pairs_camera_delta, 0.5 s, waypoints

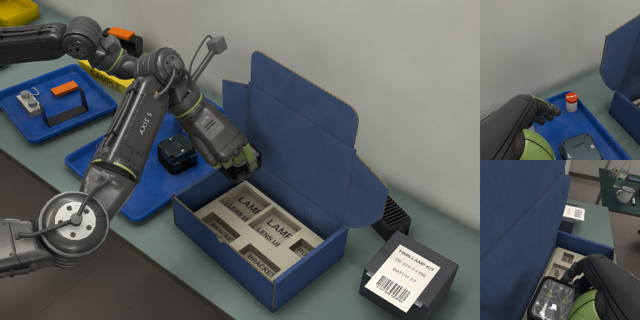R -5 -11 1128, 22 38 90, 66 62 -43, 40, tips 15 10 125, 15 84 125, 6 45 63, -10 43 56, -22 42 50. L -150 -93 1283, 30 92 25, -82 39 -43, 95, tips 15 9 124, 21 -101 126, 4 -102 125, -13 -103 121, -28 -101 104. Base. Camera 913, 1 -73 -68

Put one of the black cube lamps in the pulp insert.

R: position x=+11 y=+45 z=+31 rotation rx=-7.6 ry=+2.7 rz=-3.7 grip=-15 thumb thumb_x=+2 thumb_y=+29 thumb_z=-5 index index_x=+3 index_y=-31 index_z=-6 middle middle_x=+0 middle_y=+0 middle_z=+0 ring ring_x=+0 ring_y=+0 ring_z=+0 little little_x=+0 little_y=+0 little_z=+0 | L: position x=+1 y=+2 z=+3 rotation rx=+2.5 ry=-1.3 rz=+1.1 grip=-1 thumb thumb_x=+0 thumb_y=+0 thumb_z=+0 index index_x=+0 index_y=+0 index_z=+0 middle middle_x=+0 middle_y=+0 middle_z=-1 little little_x=+0 little_y=-1 little_z=+0
